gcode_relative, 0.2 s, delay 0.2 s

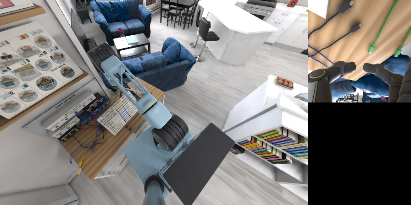R 817 -98 919, 26 -30 -92, 76 65 0, 16, tips 0 -21 158, 30 125 157, 0 18 160, -30 125 156. Base. Camera -7 157 1899, 41 -35 -84, -65 -76 0

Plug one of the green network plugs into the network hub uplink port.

G91 G1 X14.3 Y12.1 Z-13.9 A0.2 B-0.5 C-9.5 S15.8
